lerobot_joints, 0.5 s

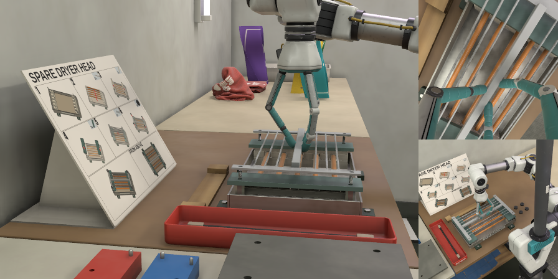R joints 106 20 -85 101 -80 97 80, 446 46 81, -1 0 -100, -100 -3 1, 27, tips 0 -9 197, 23 13 200, -22 13 199. Torso joints 252. Camera 368 1149 325, 22 -95 -21, -97 -23 0
{"j1.pos": 106.0, "j2.pos": 20.1, "j3.pos": -84.6, "j4.pos": 100.6, "j5.pos": -80.1, "j6.pos": 97.0, "j7.pos": 79.5, "grip.pos": 16, "thumb_x.pos": 0.0, "thumb_y.pos": -8.8, "thumb_z.pos": 197.0, "index_x.pos": 22.6, "index_y.pos": 12.9, "index_z.pos": 199.6, "middle_x.pos": -22.0, "middle_y.pos": 13.0, "middle_z.pos": 199.4, "t1.pos": 252.0}

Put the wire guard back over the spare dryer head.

{"j1.pos": 104.5, "j2.pos": 20.3, "j3.pos": -85.6, "j4.pos": 101.4, "j5.pos": -81.7, "j6.pos": 95.7, "j7.pos": 79.8, "grip.pos": 7, "thumb_x.pos": 0.0, "thumb_y.pos": 3.3, "thumb_z.pos": 192.6, "index_x.pos": 16.8, "index_y.pos": 3.1, "index_z.pos": 197.0, "middle_x.pos": -16.4, "middle_y.pos": 3.1, "middle_z.pos": 197.0, "t1.pos": 252.0}
